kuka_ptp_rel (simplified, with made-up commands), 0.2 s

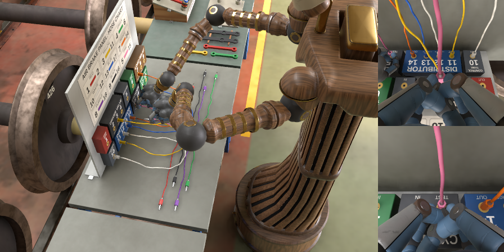R joints 23 86 -119 84 47 -51 42, 873 -79 70, 57 0 -82, 58 71 41, 0, tips 0 28 134, -29 2 101, 1 28 179, -27 0 180. L joints 42 100 -111 122 49 -66 50, 721 143 230, 57 0 -82, -58 70 -41, 0, tips 0 -28 134, -29 -2 101, 4 -16 175, -15 5 175. Torso joints 436. Base. Camera 221 1337 1705, 17 -62 -77, -98 -22 -4

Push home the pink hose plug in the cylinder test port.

R: PTP_REL {A1 1.15, A2 1.47, A3 0.21, A4 3.59, A5 -0.23, A6 -1.53, A7 1.47}
L: PTP_REL {A1 0.02, A2 0.01, A3 0.01, A4 0.07, A5 -0.03, A6 -0.03, A7 0.05}
